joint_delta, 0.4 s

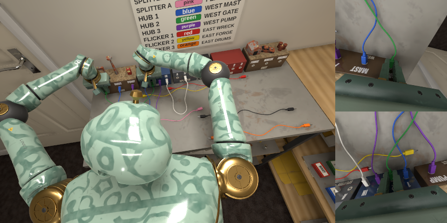R joints 123 10 -101 72 -112 97 -148, 645 -34 54, 15 0 -99, 0 100 0, 11. L joints 132 35 -115 86 -104 88 -158, 648 212 54, 16 0 -99, 0 100 0, 11. Torso joints 133. Base. Camera 84 -102 692, 51 2 -86, -13 -99 -9

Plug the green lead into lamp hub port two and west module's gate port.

R497496499486497493493489 L497495501487499496496489 B500500500
